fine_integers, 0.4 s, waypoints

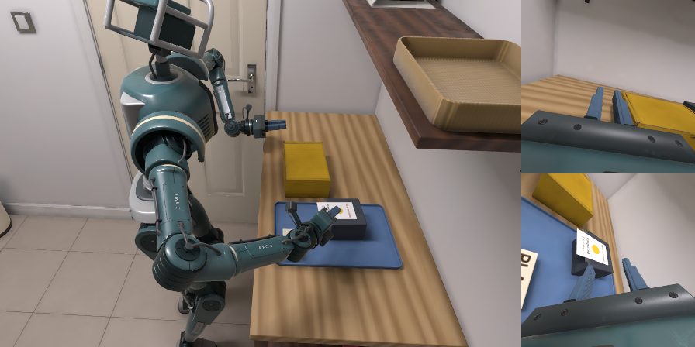R 478 -262 1006, 62 72 -30, 46 -3 89, 50. L 421 294 983, 99 -9 12, -9 -100 1, 18. Base. Camera 204 -982 1750, 8 78 -62, 100 -9 2
47841,-26181,100642,12344,20420,17190,5016,42084,29429,98285,20365,-866,22931,1791,0,0,0

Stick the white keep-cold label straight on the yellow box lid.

45471,-20830,96628,12094,20713,17318,4616,42098,29407,98305,20365,-867,22932,1791,-20,-20,-2
